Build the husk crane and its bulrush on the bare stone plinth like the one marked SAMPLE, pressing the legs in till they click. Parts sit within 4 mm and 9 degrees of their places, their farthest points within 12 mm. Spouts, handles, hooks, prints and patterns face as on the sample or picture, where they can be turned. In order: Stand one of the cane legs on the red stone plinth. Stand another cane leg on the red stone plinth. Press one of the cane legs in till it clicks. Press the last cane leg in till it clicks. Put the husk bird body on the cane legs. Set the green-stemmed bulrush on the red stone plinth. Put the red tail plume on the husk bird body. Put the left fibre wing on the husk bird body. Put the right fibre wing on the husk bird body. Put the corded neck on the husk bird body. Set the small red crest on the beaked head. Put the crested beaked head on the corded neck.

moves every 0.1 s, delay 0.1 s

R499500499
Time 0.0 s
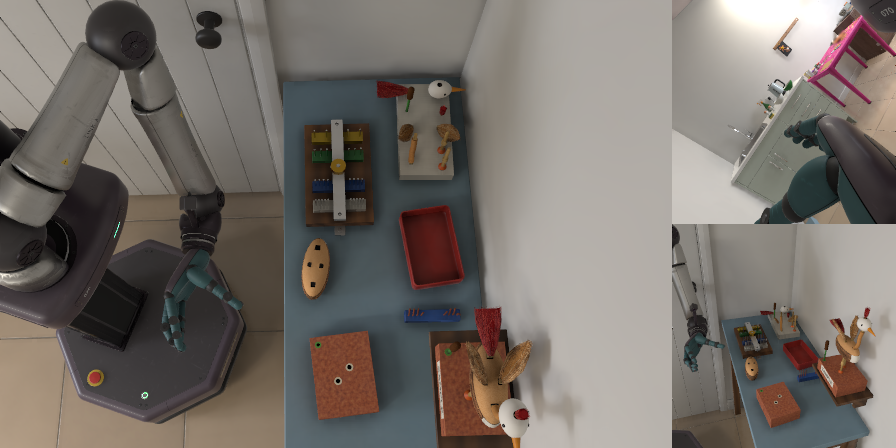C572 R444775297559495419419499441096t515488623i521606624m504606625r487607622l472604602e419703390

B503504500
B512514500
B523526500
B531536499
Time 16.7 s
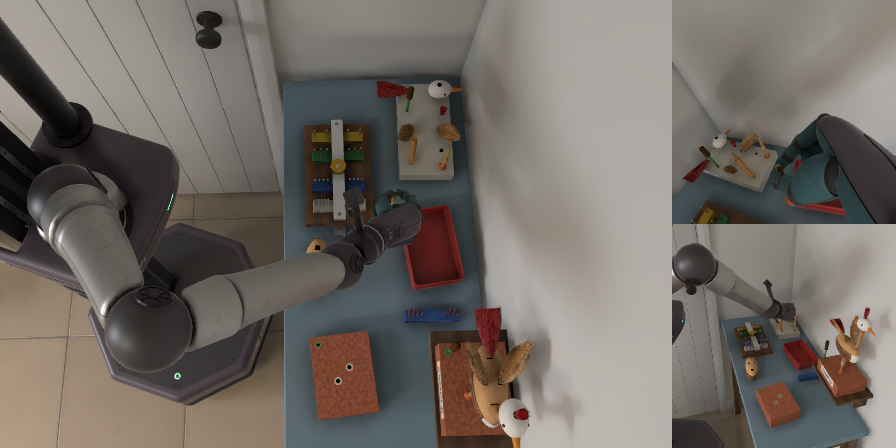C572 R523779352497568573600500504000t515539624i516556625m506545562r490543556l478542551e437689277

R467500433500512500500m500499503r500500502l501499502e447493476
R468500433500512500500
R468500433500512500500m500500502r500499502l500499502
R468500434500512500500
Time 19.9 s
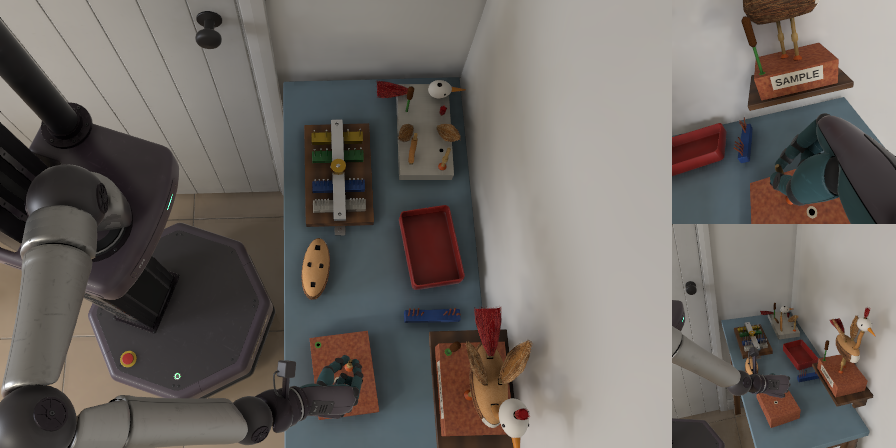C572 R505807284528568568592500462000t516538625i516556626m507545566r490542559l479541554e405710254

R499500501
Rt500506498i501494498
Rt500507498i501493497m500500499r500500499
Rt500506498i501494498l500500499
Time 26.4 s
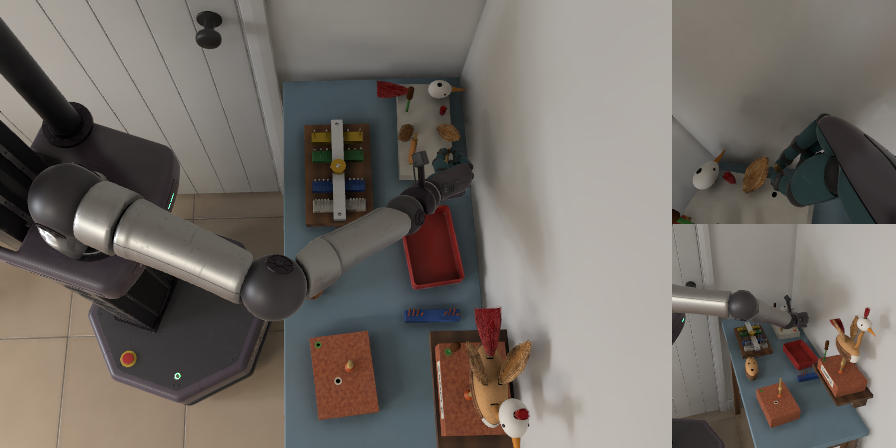C572 R558813395499558582600500501000t515538624i516555626m506544569r491541561l479540555e475735304

R499489499m500500497r500500497l500500498
R499486500
R499482500i502489496m500500497r499501497l500501498
R498479500
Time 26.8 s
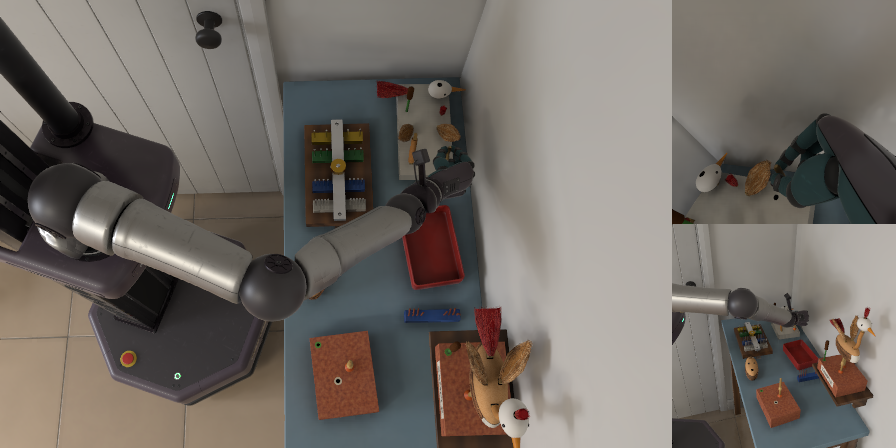C572 R558809395499558582600500501000t515537624i516554626m506544566r490541558l479540553e475732304

R496473497
R493469493m500501498r500501499l500501499
R484468486
R475470477500501500500
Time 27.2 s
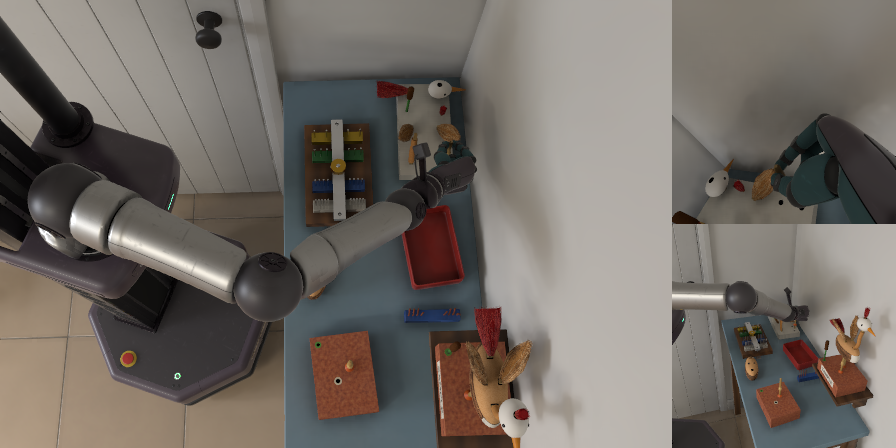C572 R556801393499558582600500501000t515537624i516554626m506545563r490542557l478541551e473725301

R465473466501502500500t503511497r500501499
R457476458501503499500
R452479452
R451481449500502500500
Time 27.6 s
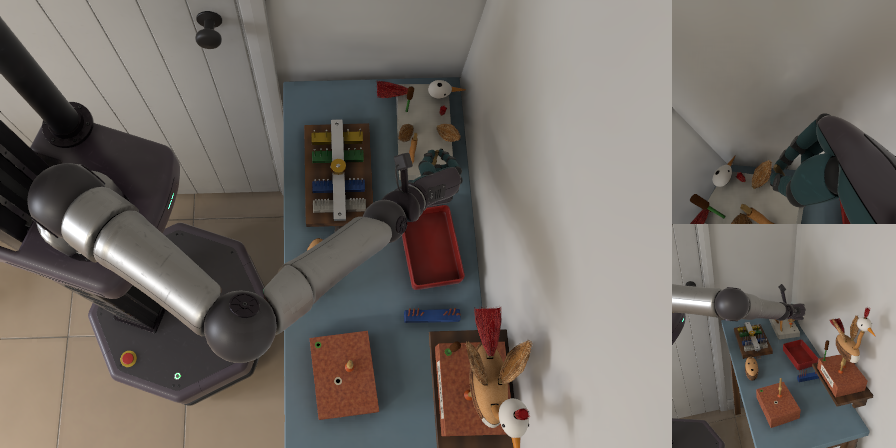C572 R545793381502557582600500498000t515537624i516554626m506545563r490542556l478542551e461725282

R453483446500502500500
R455487444500503500500
R457491441500503500500
R459494439500503500500
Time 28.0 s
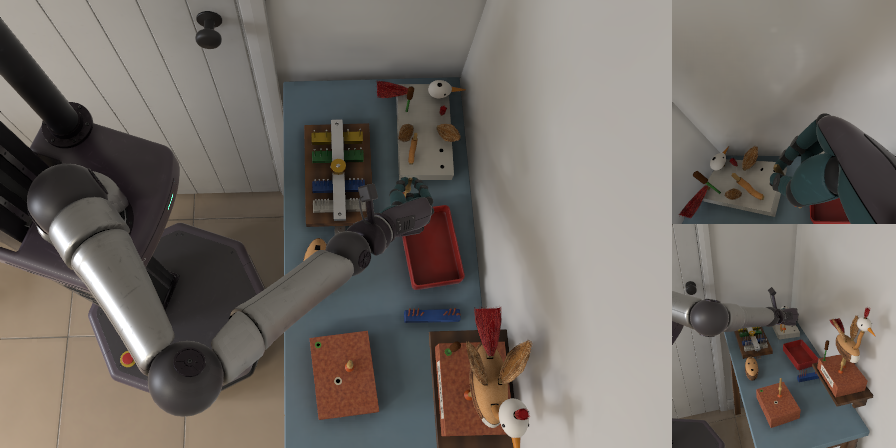C572 R531788363505558582600500494000t516537624i516554626m506545563r490542556l478542551e443721267

R462497437500503500500e454463483
R464499436e457460489
R465499435500503500500e459460494
R465500435500503500500
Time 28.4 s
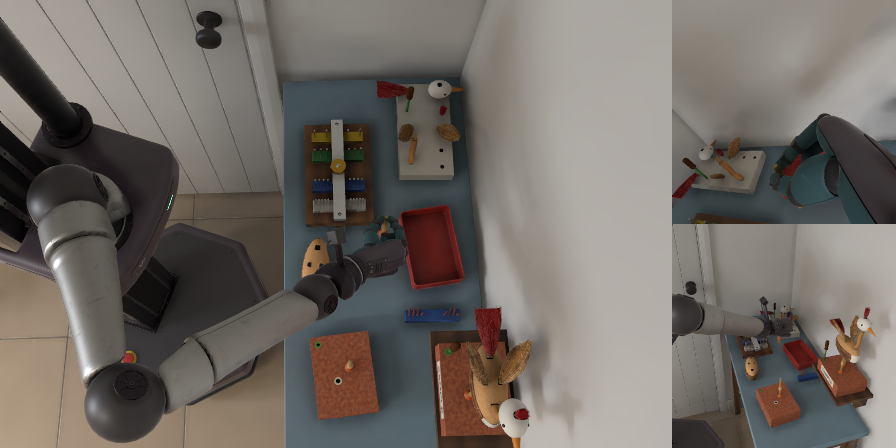C572 R520787342508558581600499491000t516537624i516554626m506545563r490542556l478542551e428710261

R465500435500503500500
R465500435500503501500
R466500435500503501500
R467500435500504500500
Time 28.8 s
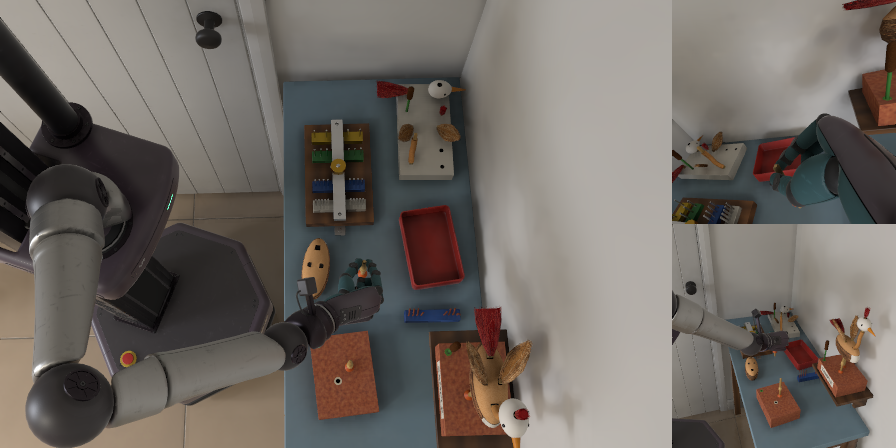C572 R509787321511558581599500487000t516537624i516554626m506545563r490542556l478542551e415700260

R471501434501504500500
R475504433
R482507432500503500500e489496500
R487510432500503500500
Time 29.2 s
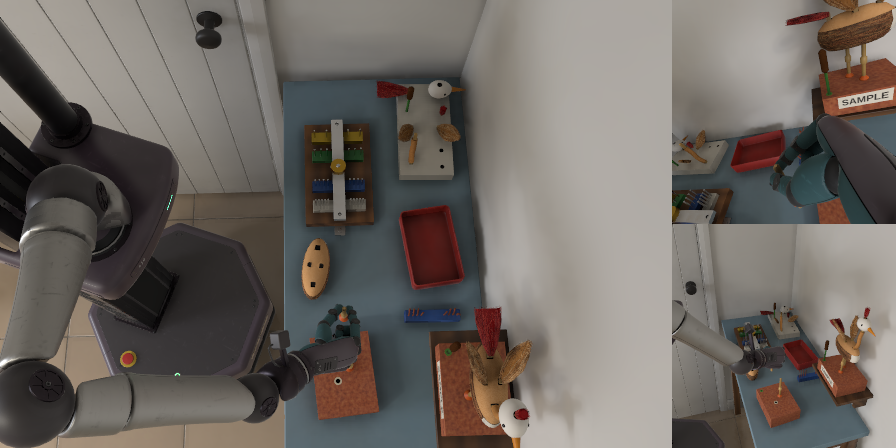C572 R501788299514557581599500483000t516537624i516554626m506545563r490542556l478542551e408696260

R492513436500504500500
R495517443
R497524458500502500500
R498528472
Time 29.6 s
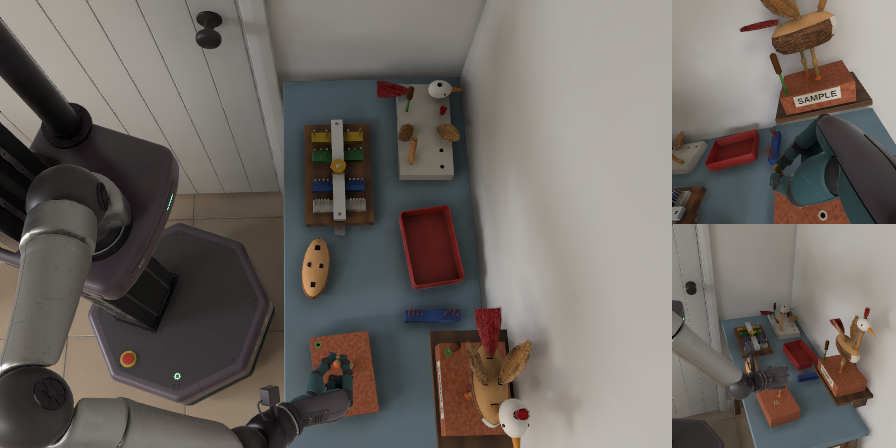C572 R500794280517557580598500480000t516537624i516554626m506545563r490542556l478542551e408701258

R499522486
R499513494499501500500
hold
hold
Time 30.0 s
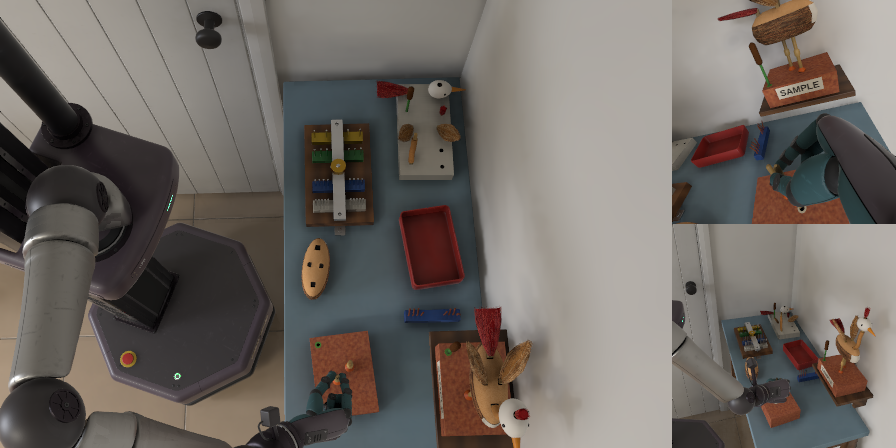C572 R499800276518557580598500479000t516537624i516554626m506545563r490542556l478542551e408706256

R499499502
Rt501512496
R500500502
R500503502
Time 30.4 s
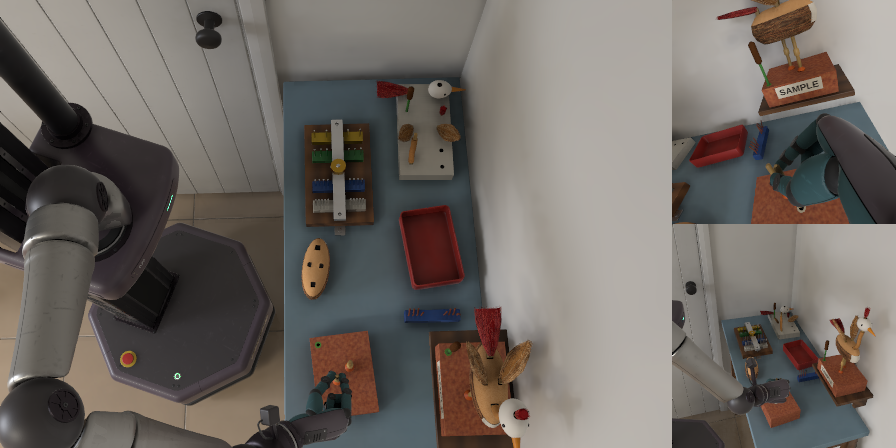C572 R499800276518557580598500479000t515537624i516554626m506545563r490542556l478542551e408706256

R501506503
R500508502
R500508502499500500500
R500509501
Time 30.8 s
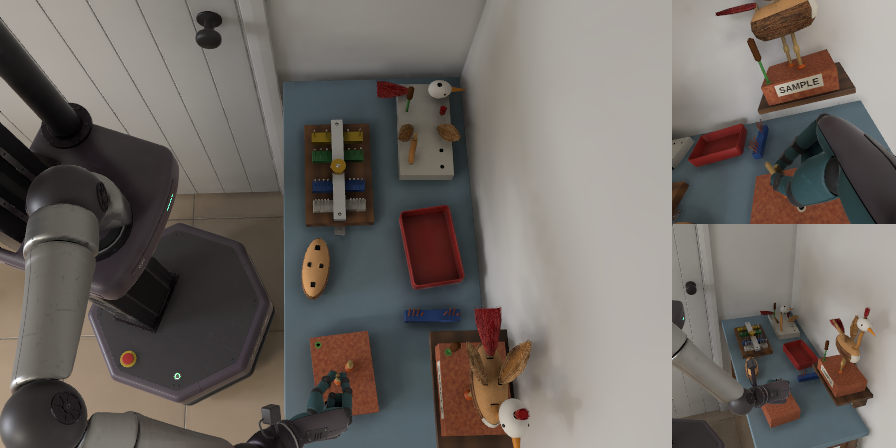C572 R500802277518558580598500479000t515537624i516554626m506545563r490542556l478542551e409708256

R500510501
R499514501
R499515501i501491496
R499512501
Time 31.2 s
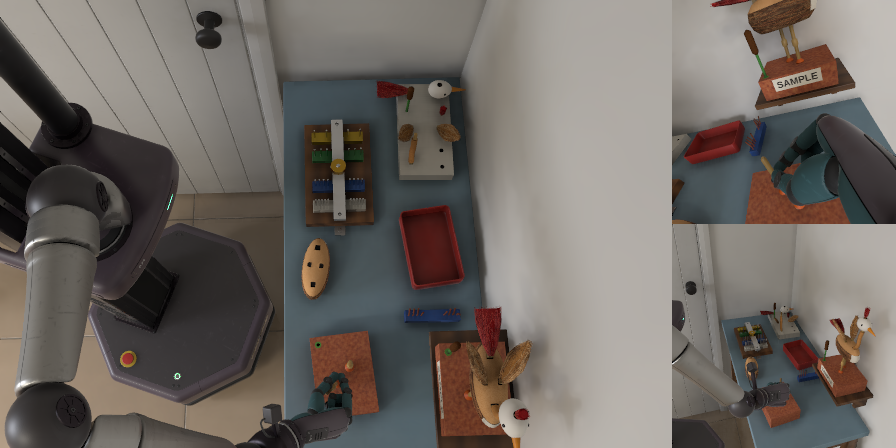C572 R500806277518558580598500479000t516541623i517551625m506545563r490542556l478542551e409711255

R499508501
hold
hold
hold
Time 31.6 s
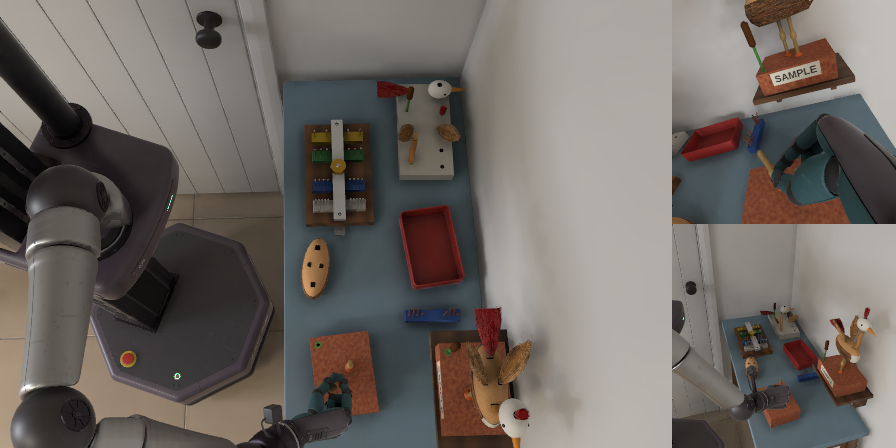C572 R500808277518558580598500479000t516540623i517551624m506545563r490542556l478542551e410713254

Rt500501501i500500501m500498511r500498510l501498509
Rt499501501
Ri500500501
Rt500503499i501497499l500500501
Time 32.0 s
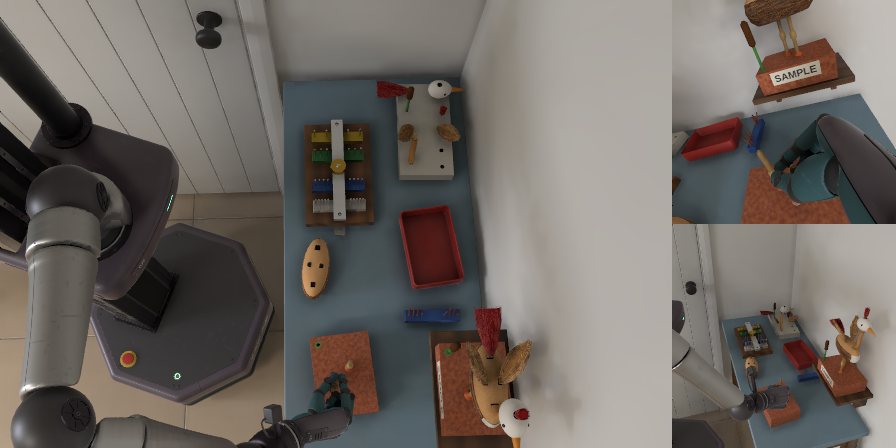C572 R500808277518558579598500479000t515540625i516553626m506543573r490540565l479539560e410713254

R500499502t501508497i502491497m500501499r500500499l500500498
Rt501512496i502487495m500500497r500500497
Rt500505499i500495499m500500497l501500497
R499500502t500504499m500500497r500500497
Rt501504498m500500497r500500497l500500498
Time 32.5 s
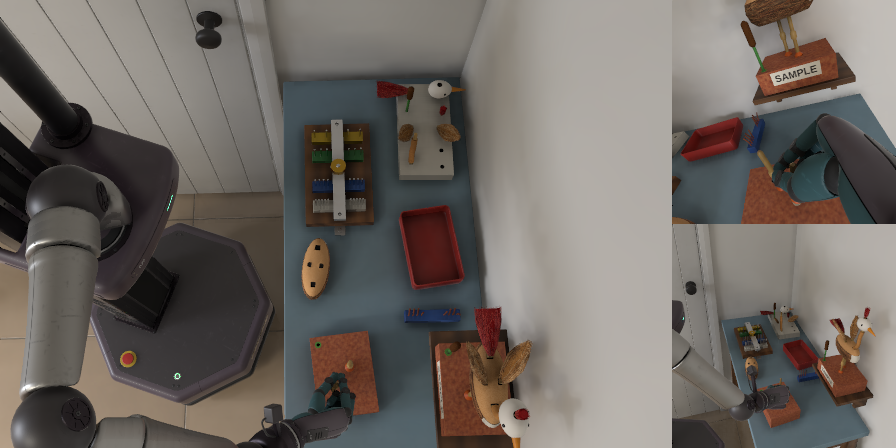C572 R500808277518558579598500479000t514541624i517552626m506543571r490540563l479539557e410713254

Rt501504498m500500497r500501498l500501498
R499499501
Rt501506498i501494498
Rt501511496i502489496r499501499l500500499
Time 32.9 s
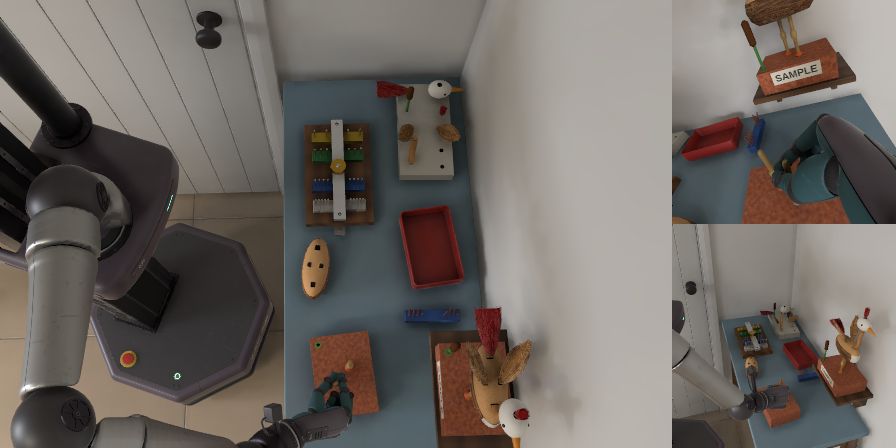C572 R500808277518558579598500479000t514541624i517551625m506544567r490542560l479540554e409713254

Rt501512496i502488495m500501498r499501498l500501498
Rt502512496m500500497r500501497
Rt502510497i502490496m500500497l500501498
Rt501508498i501492498m500500498
R500498501t501504499i500497499m500500501r500500501l501500500
R500497501t501495500i499507500m500500506l500499502
